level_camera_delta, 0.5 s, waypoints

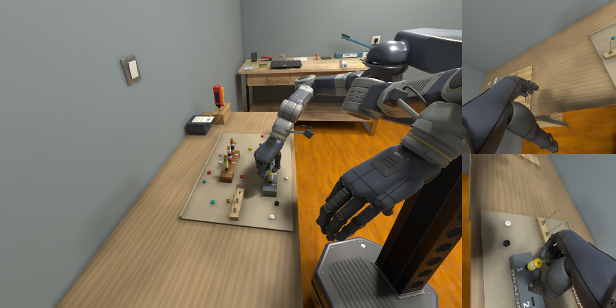R 99 519 636, 1 100 0, -78 0 -62, 12, tips 18 28 106, 17 65 108, 7 43 71, -10 40 63, -22 39 57. L 189 314 260, 0 100 0, 99 0 15, 96, tips 15 12 123, 21 -106 124, 4 -106 125, -13 -107 122, -28 -104 102. Base. Camera 1402, -4 55 84, 100 8 0

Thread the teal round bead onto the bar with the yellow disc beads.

R500486500500500500501t500500500i500500500m500500503r500500502l501500502 L500500499500500500500 B500500500
